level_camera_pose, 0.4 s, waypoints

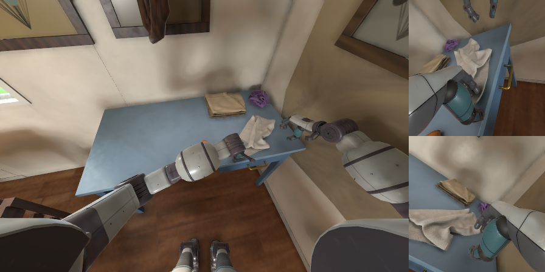R 465 598 492, -5 98 19, -20 -20 96, 49, tips 21 23 153, 30 93 155, 5 93 154. L 196 716 404, -4 100 -5, -54 -7 -84, 45, tips 21 -26 153, 30 -92 155, 6 -91 154. Base. Head 0 52. Camera 1542, 0 79 62, 100 0 0
R616649373495598519480480596049t500500500i500500500m500500500 L549679351496600495446493416045t500500500i500500500m500500500 B500500500 E500500

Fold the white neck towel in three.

R616650373495598519480480596049 L550679347495600494446492416044i500502500m501501500 E501500
